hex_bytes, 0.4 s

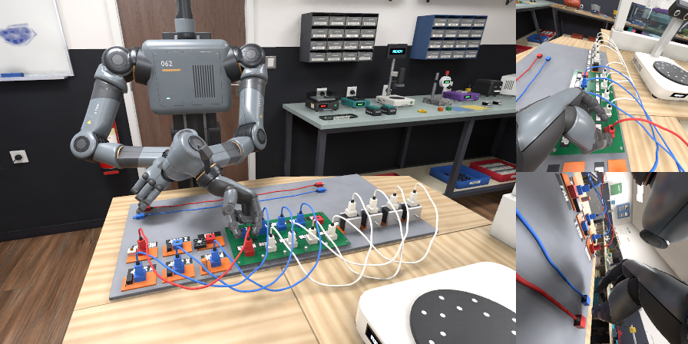R -314 396 677, -65 71 -27, 9 -28 -96, 10, tips 16 28 124, 25 65 125, 6 44 75, -13 40 66. L -29 383 539, 17 71 -69, -86 -23 -45, 11, tips 17 -27 124, 25 -65 125, 6 -44 75, -13 -40 66. Base. Camera 444, 0 41 91, 100 1 0

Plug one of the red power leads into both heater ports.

800800800800800800E378008008008008008008008008008008008008397FD832800800800E2C800800800800800800800800800800800800800800800
